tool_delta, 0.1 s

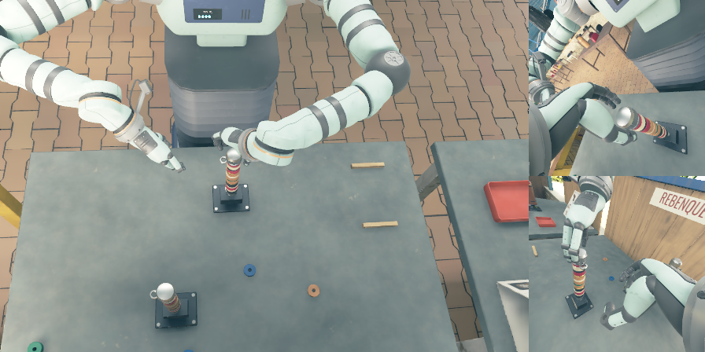R -110 870 456, 39 88 26, 56 0 -83, 28, tips 13 11 90, 13 67 92, 5 37 63. L 17 870 469, 0 100 0, 80 0 -60, 54, tips 13 -6 105, 20 -73 105, 5 -72 105. Base. Camera 1142, 9 90 43, 100 -10 0

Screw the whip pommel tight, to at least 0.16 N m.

R500500500500500500501t500500500i500500500m500500500 L501500473500500500501i500500500m500499500 B500500500
